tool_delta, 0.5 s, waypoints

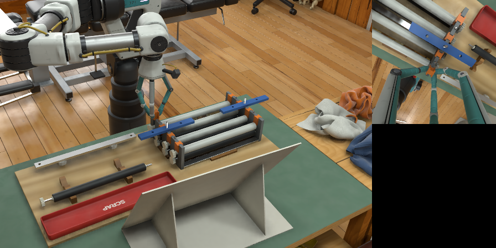R -73 845 1235, 0 100 0, -86 0 -52, 9, tips 0 -22 200, 4 2 198, -5 2 198. Base. Camera 958, 2 58 81, 100 -4 0

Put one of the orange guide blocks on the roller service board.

R507581451499500500491t500509499i494497499m506497499 B500500500
